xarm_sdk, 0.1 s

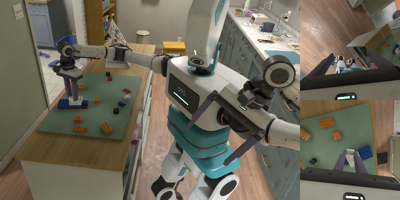R 491 -463 105, 0 0 -100, 58 -81 0, 30. L 250 285 322, 35 -25 -90, 40 -83 39, 128. Base. Camera 637 645 770, -40 -74 -53, -89 45 4
right.set_servo_cartesian([491.2, -463.1, 105.2, -180.0, -0.1, 35.7])
right.set_gripper_position(201)
left.set_servo_cartesian([249.9, 284.9, 321.6, 156.6, -10.8, 30.5])
left.set_gripper_position(850)
base.move(0.0, 0.0, 0.0)

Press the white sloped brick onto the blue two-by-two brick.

right.set_servo_cartesian([470.5, -473.1, 106.9, -179.8, 0.2, 19.3])
right.set_gripper_position(135)
left.set_servo_cartesian([249.9, 284.8, 321.7, 156.6, -10.8, 30.5])
